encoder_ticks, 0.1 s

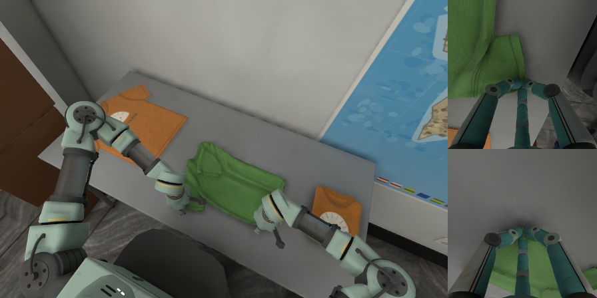R joints 97 43 -107 120 -119 90 126, 430 -185 24, 3 2 -100, -23 97 2, 2, tips 0 -8 148, 9 5 148, -8 6 147. L joints 108 29 -119 132 -115 76 -61, 361 115 28, 4 -1 -100, -77 -64 -2, 2, tips 0 8 148, 7 -5 147, -8 -5 148. Torso joints 210. Base. Camera 160 -128 888, 49 21 -85, 43 -90 3
3157,2540,835,3413,693,3074,3484,2,0,-8,148,9,5,148,-8,6,147,3279,2379,693,3555,735,2911,1359,2,0,8,148,7,-5,147,-8,-5,148,210,0,0,2048

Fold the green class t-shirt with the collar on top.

3163,2542,839,3429,696,3088,3506,30,0,18,130,-22,-13,122,21,-12,123,3290,2378,709,3575,750,2927,1394,31,0,-19,130,-22,12,122,23,13,121,210,0,0,2048
